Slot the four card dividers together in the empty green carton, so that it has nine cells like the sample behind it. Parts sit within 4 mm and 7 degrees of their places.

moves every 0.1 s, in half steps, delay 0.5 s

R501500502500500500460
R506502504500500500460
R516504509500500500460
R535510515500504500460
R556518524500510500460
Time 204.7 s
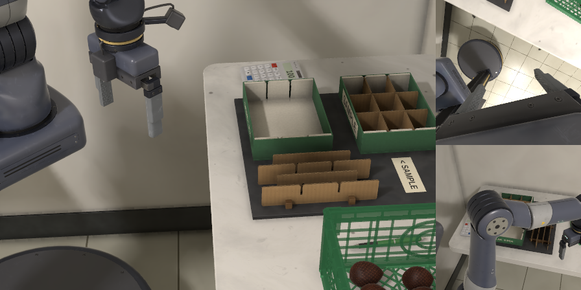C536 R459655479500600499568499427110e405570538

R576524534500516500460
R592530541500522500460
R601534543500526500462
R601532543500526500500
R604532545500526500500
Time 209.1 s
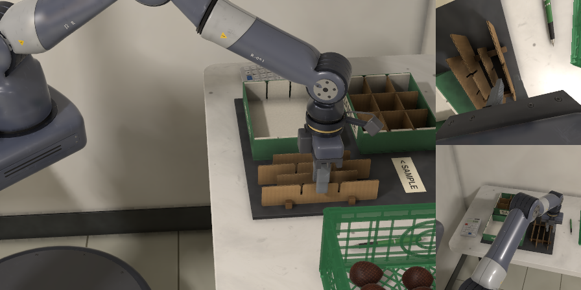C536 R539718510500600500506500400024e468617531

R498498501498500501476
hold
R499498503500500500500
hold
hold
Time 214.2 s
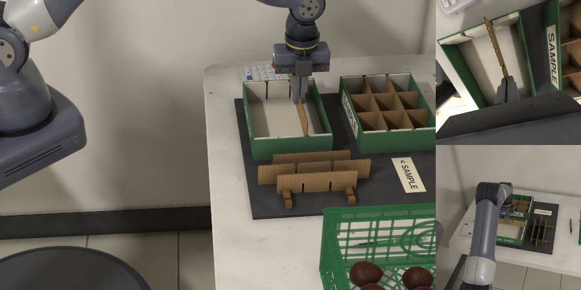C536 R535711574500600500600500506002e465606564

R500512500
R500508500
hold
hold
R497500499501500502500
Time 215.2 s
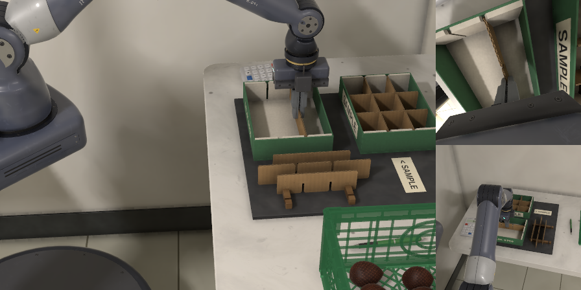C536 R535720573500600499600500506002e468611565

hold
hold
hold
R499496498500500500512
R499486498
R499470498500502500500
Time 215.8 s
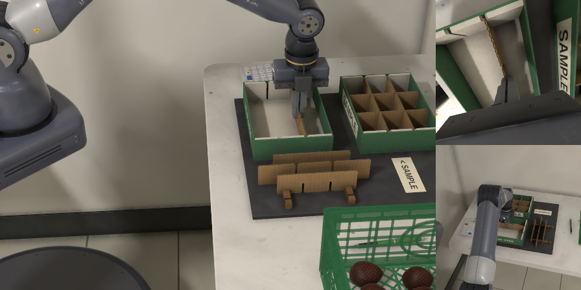C536 R535720574500600500600500506010e468611565

R500448494500506500500
R501436485500512500500
R500446466500534500500
R502466448500554500500
R503482439500564500500
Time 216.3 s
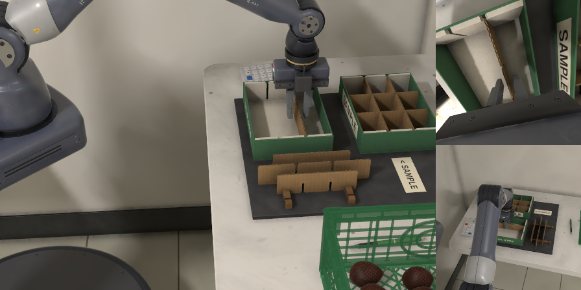C536 R535718573499600500600501506024e467610564

R502492437500566500500
R502496437498564501500
R504498437497564499500
R505500438499564498500
R502500437500566500500
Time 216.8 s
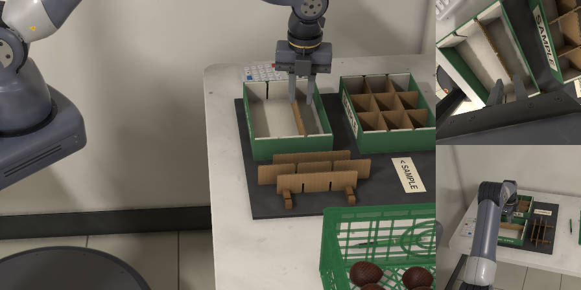C536 R536706566499600500598501481024e464605560

R502498437498566501500
R502500435498566501500
R502502437500564500500
R503506439500560500500
R502514448500540500500
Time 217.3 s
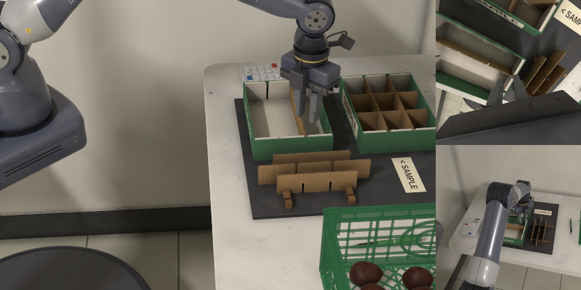C536 R537705549500600500568500427024e464605552

R501522463499518498500
R501518480
R500510494
R497504499
R498500501500500500500
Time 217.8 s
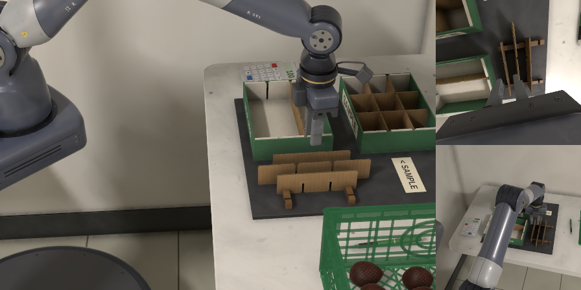C536 R538706532499600500514500401024e465607543

hold
R498498501
hold
hold
R498506501
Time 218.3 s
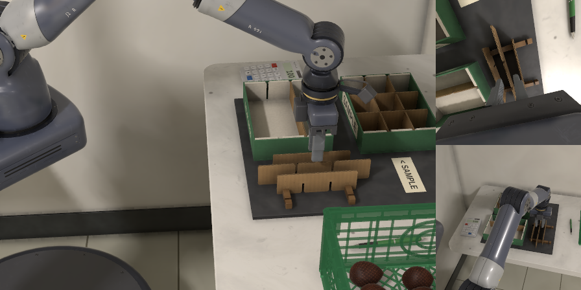C536 R538710526500600500506500400024e466610540

R498516501
R498526501
R498530501
R498534501
R498530501
R498520501
R497512499
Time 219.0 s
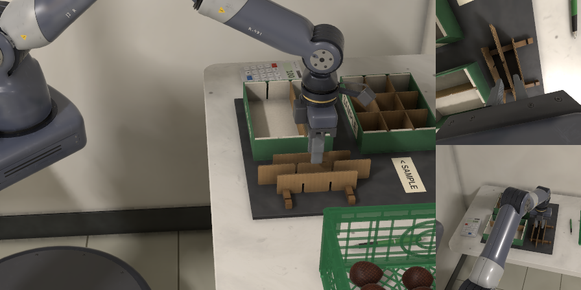C536 R539713526500600500506500400024e467612540

hold
hold
R498498501498500501476
hold
R501498502500500500500
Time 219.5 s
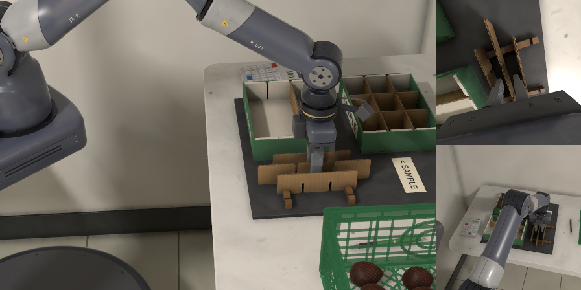C536 R538721526500600500506500400024e469615539

R500498500
hold
hold
hold
hold
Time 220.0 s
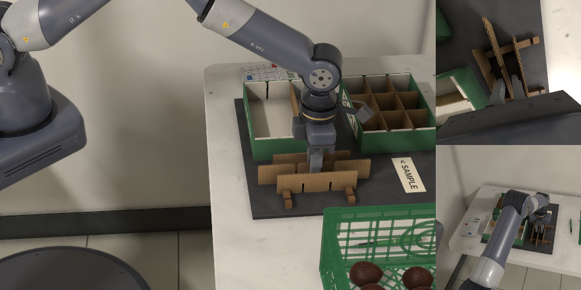C536 R538721526499600499506499400009e470616540

R498486501
R498472501
R498448501
R497432503500498500500
R493426515500486500500
R488438530500472500500
R482460545500456500500
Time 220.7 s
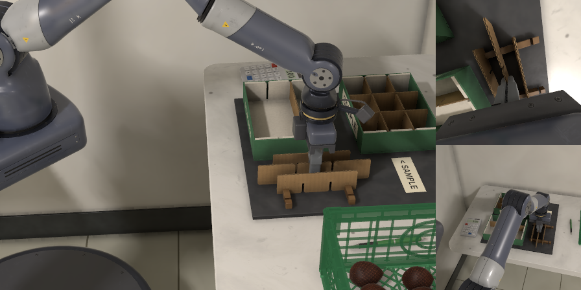C536 R539719526500600500506500400002e469614540

R480478554500444500500
R477490560501438502500
R476496562503436501500
R475498560502436499500
R477498558502438499500
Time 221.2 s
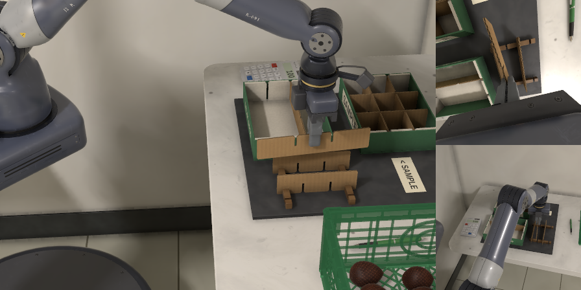C536 R537704530500600500517500401002e464606542

R477498560500436500500
R477500560500436500500
R477500560500436500500
R475498560502436499500
R475502560502440499500
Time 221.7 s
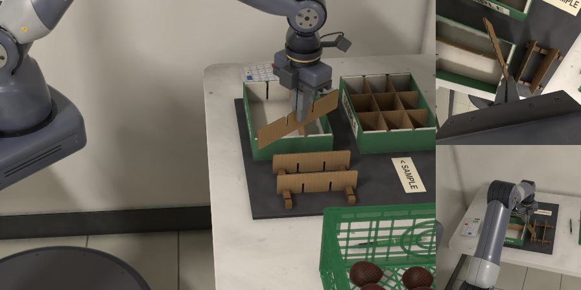C536 R531701547500600500572500431002e459598552

R477508560501446502500
R483516547501466502500
R488520530502488499500
R492518514
R497510503500500500500
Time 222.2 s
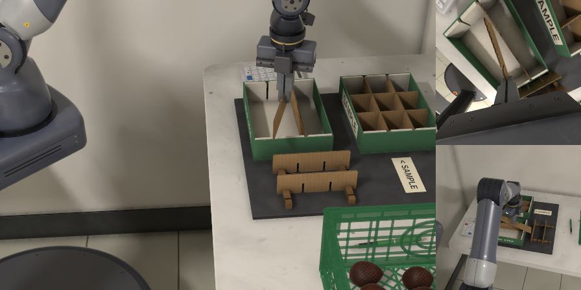C536 R525701564500600500599500484002e455595560

hold
hold
hold
hold
hold
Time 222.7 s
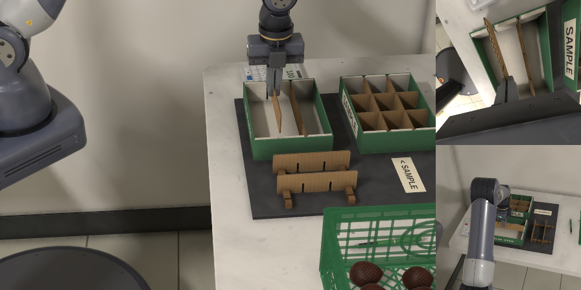C536 R522706573500600500600500505002e456596564

R497504499
R497508499
R500510500
R500510500
R499510498
R497512499
R498516501
R500520500
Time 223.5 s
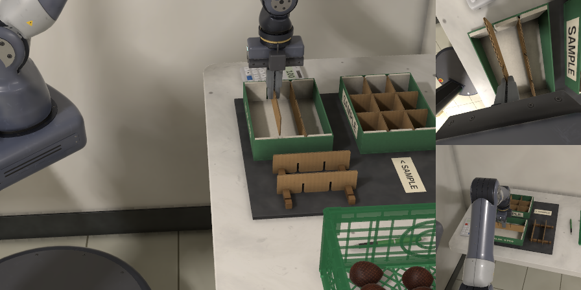C536 R522707573500600500600500505002e457596564

R499522498
R499524498499500498500
R498524501
R498524501
R499520498
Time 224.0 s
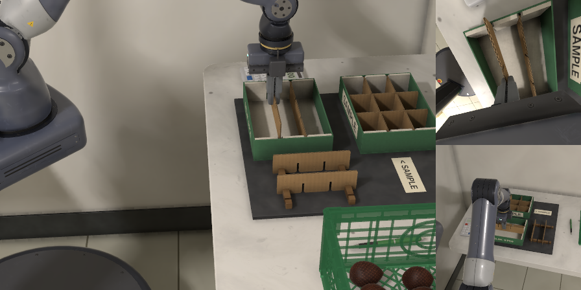C536 R522711573500600500600500505002e458598564

R499516498
R498510501
R498506501
hold
hold
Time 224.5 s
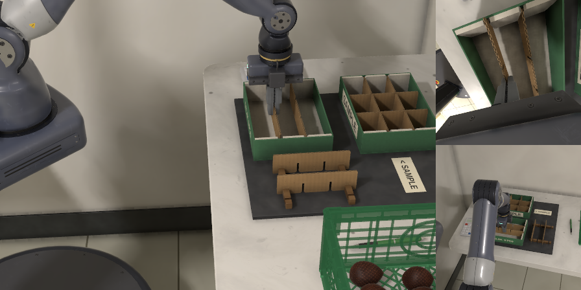C536 R522717573500600500600500505002e461601564

R498500501503500501510
hold
hold
hold
hold
R499500498
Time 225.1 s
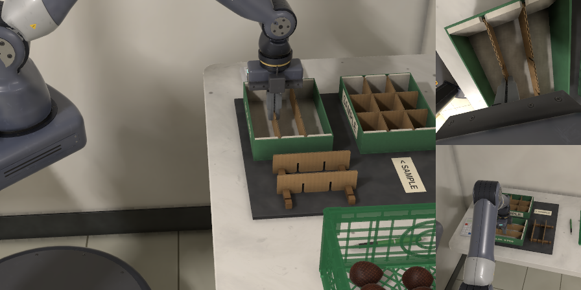C536 R522720573500600499600500505002e462603565

R499496498502500499512
R500486500
R500472500
R500450496500504500500
R502438489500512500500
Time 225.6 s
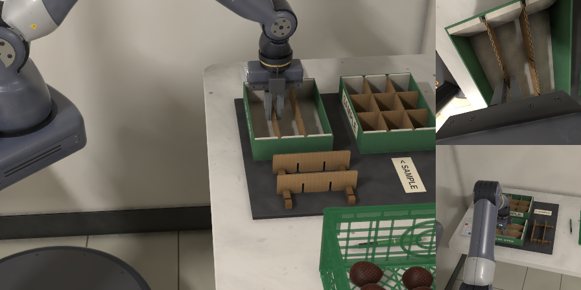C536 R522720573500600500600500505012e462603565

R509448473500534500500
R516464458498554501500
R519480453498564501500
R520488450500566500500
R521496447500566500500
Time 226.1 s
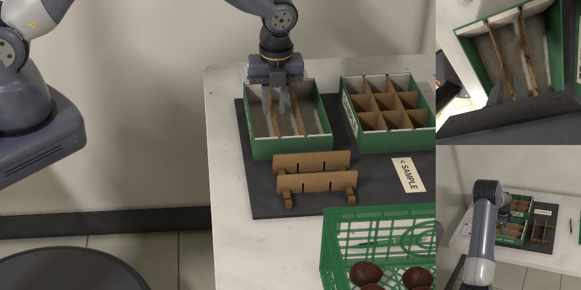C536 R522714573500600500600500504024e459600564

R520498446500566500500
R519500448500564500500
R521498447499564498500
R521500447497566499500
R521500447498566501500
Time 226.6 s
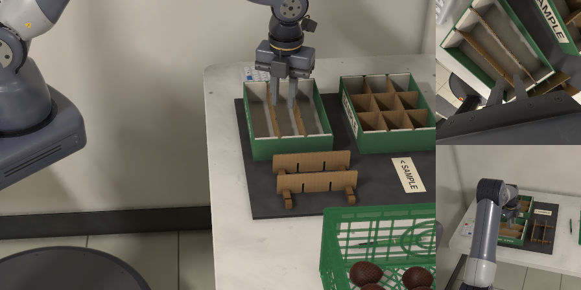C536 R527705562500600500591500458024e458598558

R521502447500564500500
R519506448500560500500
R516514458500542500500
R512522468499520498500
R506520481499508498500
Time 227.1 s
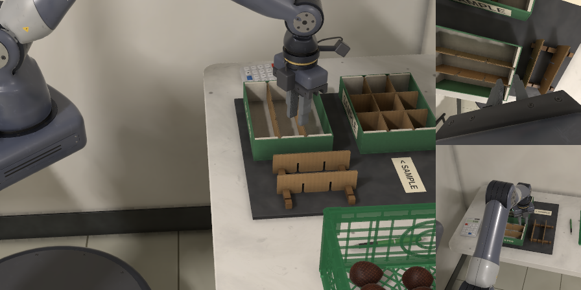C536 R533705546500600500543500410024e462602550

R502510493
R500502500
hold
hold
R498508501
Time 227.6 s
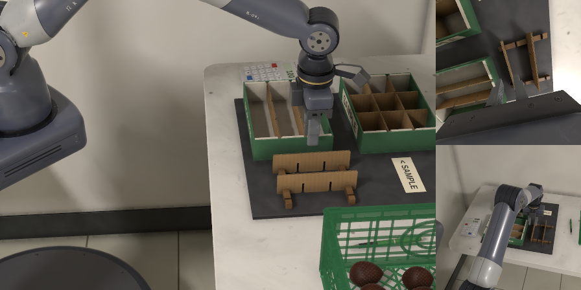C536 R538709535500600500506500400024e466608544

R498518501
R500528500
R500534500500498500500
R500534500
R498530501
R498520501
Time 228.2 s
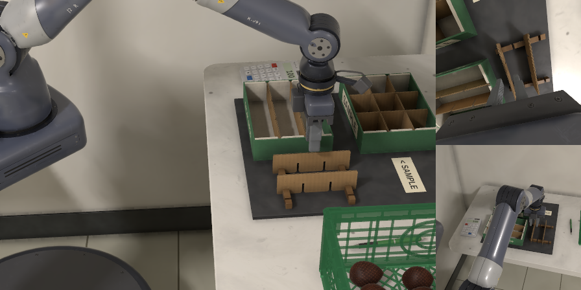C536 R538712534500600500505500400024e467609544

R498512501
R498506501
hold
hold
R499498498500500500476
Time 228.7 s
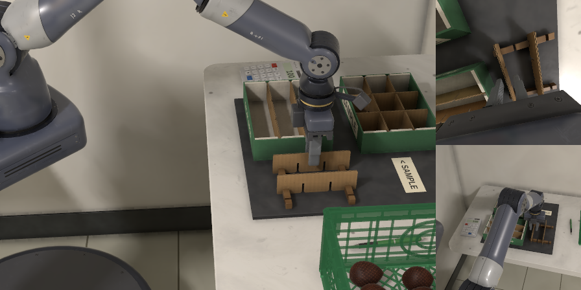C536 R538720534500600500506500400024e469614544

hold
R498498501
hold
hold
hold
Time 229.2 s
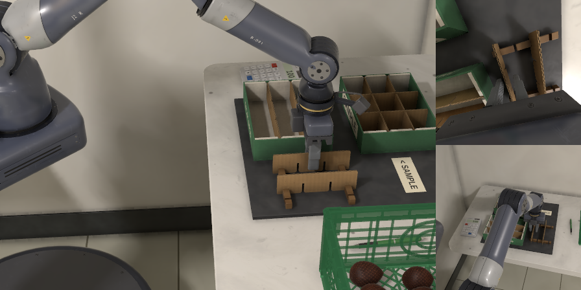C536 R538722534500600500506500400023e470615544

hold
hold
hold
hold
hold
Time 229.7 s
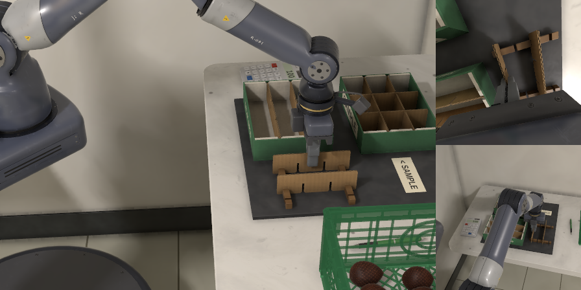C536 R538722534500600500506500400003e470615544

hold
R497486499
R497468499
R500444500
R498426505
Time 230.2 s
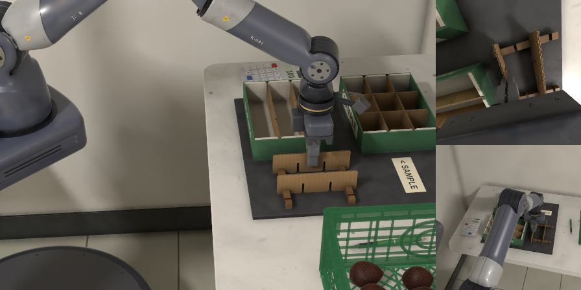C536 R538722534500600500506500400003e470615544

R491424529
R487436558
R480460589
R475484610
R474496619500502500500
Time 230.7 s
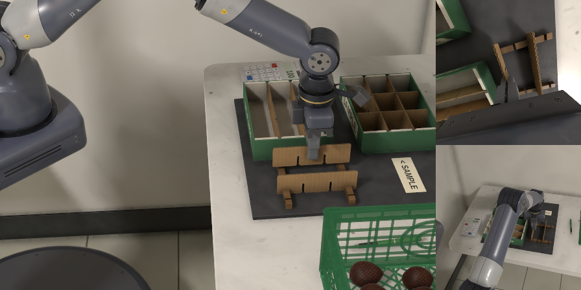C536 R539713534500600500506500400003e466609544

R474498620
R475502610
R477508594
R485518568
R489526540
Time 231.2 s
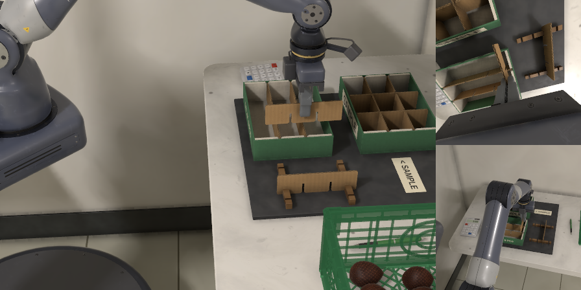C536 R534702556500600500506500400003e460600557

R494522517
R498512505
hold
hold
hold
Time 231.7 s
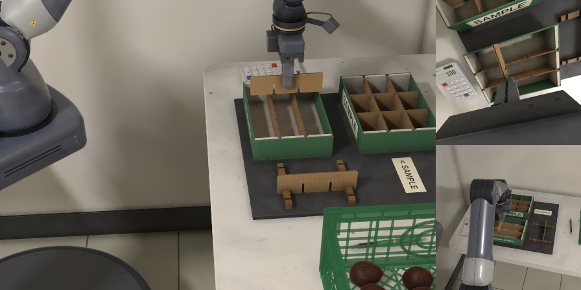C536 R529705581500600500505500400003e459600568

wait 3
R497502499
R497506499
R497510499
R498510501
R500512500
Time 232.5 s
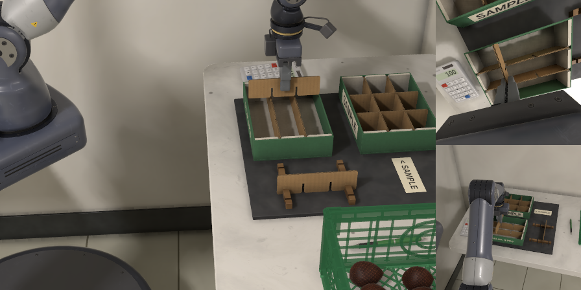C536 R529707582500600500505500400003e460601568

R499516498
R497520499
R497520499
R498524501
R500524500
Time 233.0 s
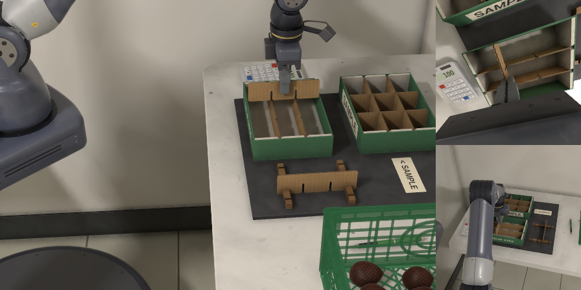C536 R528710582500600500505500400003e461602569

R500524500
R499522498
R497520499500500500500
R497518499
R500512500
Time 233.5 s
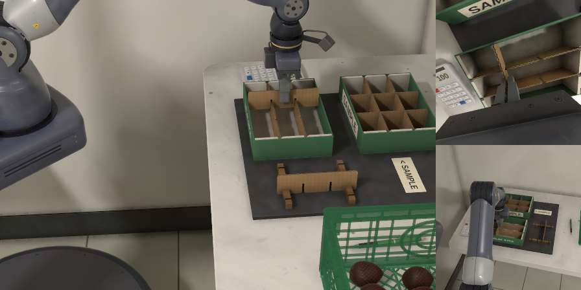C536 R528715582500600500505500400003e463605569

R500506500
hold
hold
R500500500
hold
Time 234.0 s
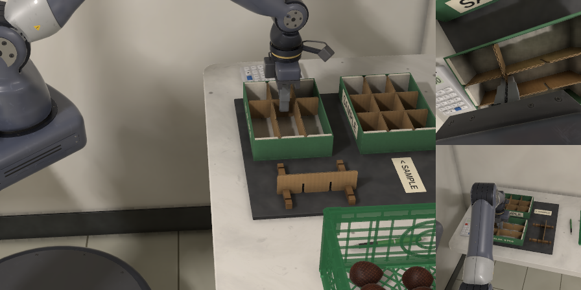C536 R528721582500600500505500400003e465608569

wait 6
R500498500500500500510
hold
hold
R497498499
R497496499500500500511
R497488499
R499474498
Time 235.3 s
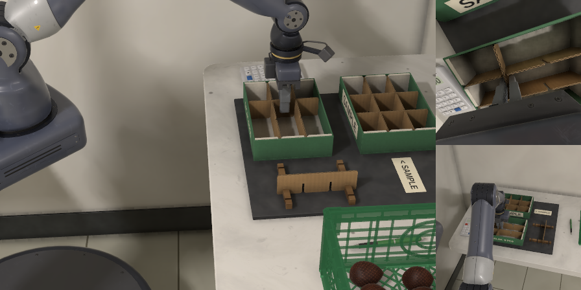C536 R529721582500600500505500400012e465608569

R500450496
R502434482
R507438450
R512456417
R517478396
